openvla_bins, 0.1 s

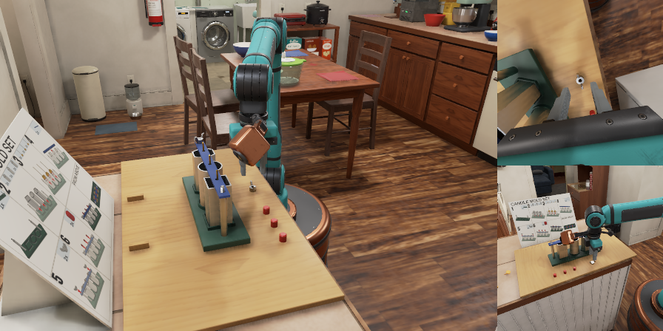R 11 10 1007, 0 89 45, 98 -9 17, 39. Base. Camera 537, -1 -89 -45

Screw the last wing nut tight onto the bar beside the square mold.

128 130 129 128 123 125 90 128 128 128
